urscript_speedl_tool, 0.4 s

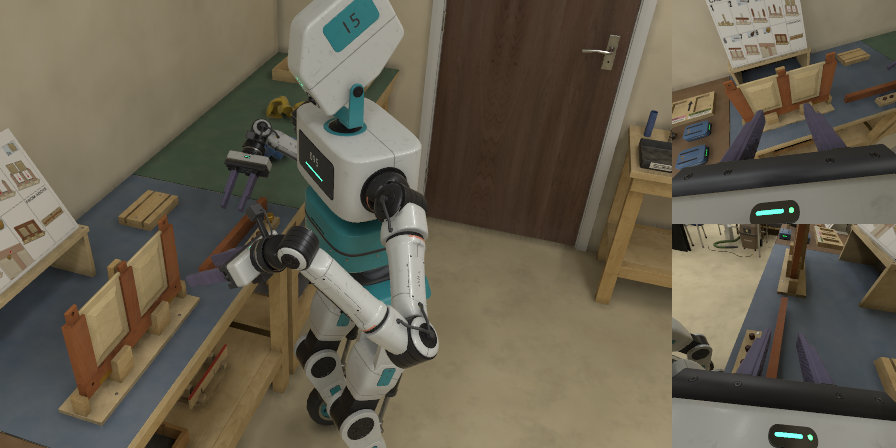R -276 1074 1673, -26 53 -81, -95 0 31, 44. L -239 842 1071, -73 53 42, 50 0 87, 66. Base. Camera 1194, 1 56 83, 100 -2 0

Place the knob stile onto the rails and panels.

speedl(in_tool([-0.047, -0.016, -0.042, -0.06, -0.13, 0.01]), a=5) # right
rq_move(168) # right
speedl(in_tool([0.000, 0.000, 0.000, 0.00, 0.00, 0.00]), a=5) # left
rq_move(123) # left
set_base([0.000, 0.000, 0.000])
